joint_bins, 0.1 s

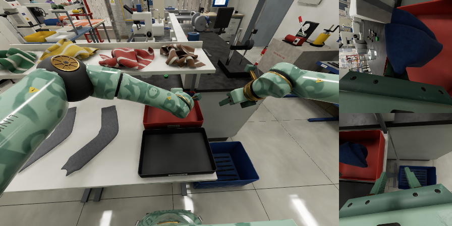R joints 115 67 -110 120 -129 66 -153, 535 -284 161, 52 15 -84, 26 -97 -1, 50. L joints 108 -4 -120 86 65 -83 46, 616 -53 119, 82 1 -58, -58 -1 -82, 8. Torso joints 272. Base. Head -3 48. Camera 173 -4 505, 67 -3 -74, -5 -100 0

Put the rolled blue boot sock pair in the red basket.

128 128 128 128 128 128 128 116 127 126 125 120 127 136 124 10 128 128 128 128 128 128
